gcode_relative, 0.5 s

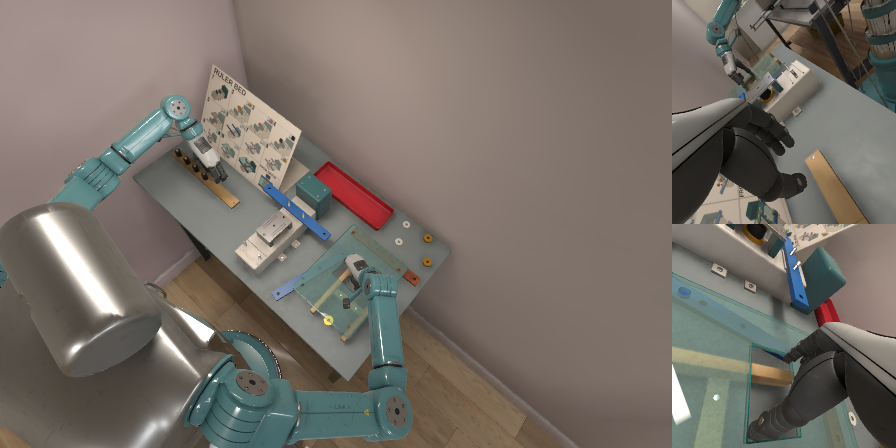R 481 -267 45, 0 0 -100, 67 74 0, 58, tips 15 -3 125, 15 96 127, 6 43 74. L 519 254 135, 0 0 -100, 20 98 0, 34, tips 15 -22 124, 24 -72 125, 6 -72 125. Base. Camera 111 -334 1120, 41 16 -90, 49 -87 7

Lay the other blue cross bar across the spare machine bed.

T1 G91 G1 X-55.8 Y-8.0 Z0.1 A-0.2 B0.0 C-20.0 S73.3
T1 M100 (thumb) 0.2 -4.1 -0.9
T1 M100 (index) -0.2 3.9 -1.0
T2 G91 G1 X0.0 Y0.0 Z0.0 A0.0 B0.0 C0.0 S35.0
